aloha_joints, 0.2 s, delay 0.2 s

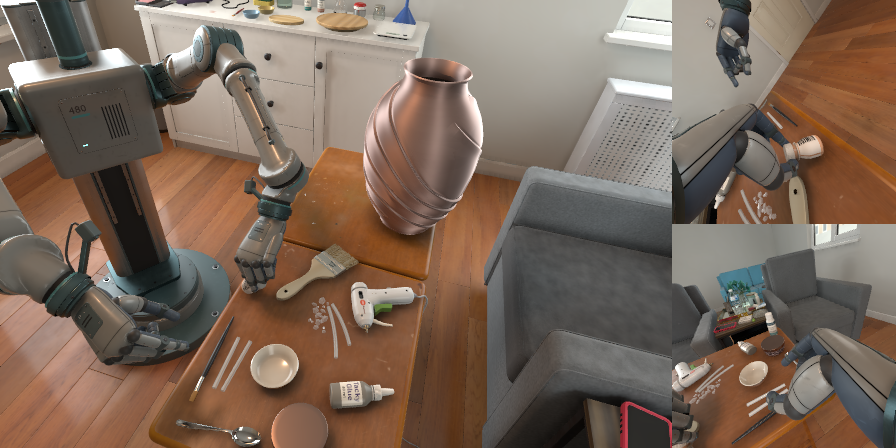R joints 127 6 8 65 -128 31 148, 759 -76 130, 13 74 -66, 99 -16 0, 23, tips 15 18 122, 15 77 123, 6 36 87, -9 31 78, -18 32 70. L joints 127 8 12 65 42 -51 -78, 686 105 52, 16 2 -99, -37 93 -5, 5, tips 16 -29 121, 16 -64 123, 7 -34 79, -8 -30 72, -17 -31 64. Torso joints 525. Camera 1169 -124 661, -57 49 -65, 62 78 5
[2.208, 0.139, 0.210, 1.138, 0.737, -0.883, -1.354, 0.05, 0.016, -0.029, 0.121, 0.016, -0.064, 0.123, 0.007, -0.034, 0.079, -0.008, -0.030, 0.072, -0.017, -0.031, 0.064, 2.221, 0.107, 0.147, 1.129, -2.230, 0.536, 2.576, 0.25, 0.015, 0.018, 0.122, 0.015, 0.077, 0.123, 0.006, 0.036, 0.087, -0.009, 0.031, 0.078, -0.018, 0.032, 0.070, 0.525]

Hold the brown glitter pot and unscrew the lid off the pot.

[2.357, 0.134, 0.224, 1.383, 0.652, -0.474, -1.645, 0.00, 0.018, -0.054, 0.112, 0.020, -0.039, 0.114, 0.007, -0.032, 0.072, -0.008, -0.028, 0.065, -0.016, -0.031, 0.057, 2.222, 0.106, 0.147, 1.130, -2.229, 0.534, 2.576, 0.26, 0.015, 0.018, 0.122, 0.015, 0.077, 0.123, 0.006, 0.036, 0.086, -0.009, 0.031, 0.077, -0.018, 0.032, 0.070, 0.525]
